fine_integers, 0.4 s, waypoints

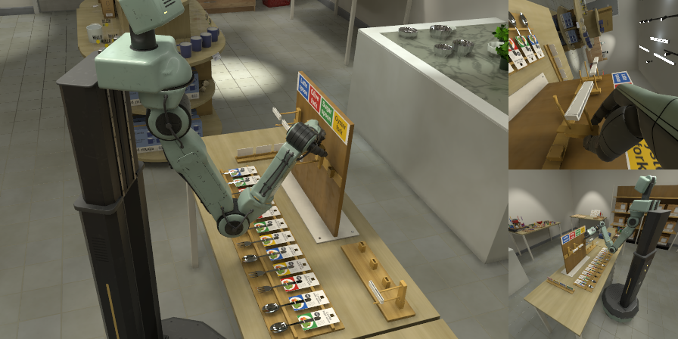R 490 314 338, 55 42 -72, -42 88 19, 7, tips 19 39 148, 21 76 150, 8 54 76, -14 51 67. Base. Camera 495 -1131 1201, -13 82 -55, 98 17 2
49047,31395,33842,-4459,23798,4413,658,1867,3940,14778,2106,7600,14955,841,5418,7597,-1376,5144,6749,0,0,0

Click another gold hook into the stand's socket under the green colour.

47216,37915,35989,-4308,23831,5141,0,2606,8045,12773,2927,3390,12852,839,5420,7588,-1371,5061,6794,-7,0,3
